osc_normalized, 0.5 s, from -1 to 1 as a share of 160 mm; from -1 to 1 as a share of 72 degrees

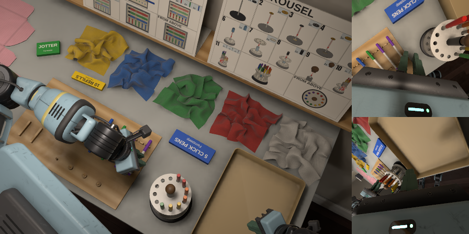R 625 -159 169, -10 51 -86, -11 -86 -50, 0. L 498 176 138, 32 -15 -94, -41 -91 1, 14. Base. Camera 380 -150 1163, 25 33 -91, 80 -60 0

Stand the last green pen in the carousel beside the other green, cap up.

[0.000, 0.000, 0.000, 0.000, 0.000, 0.000, 0.99, 0.114, 0.475, -0.189, 0.072, 0.302, 0.282, 0.75, 0.000, 0.000, 0.000]
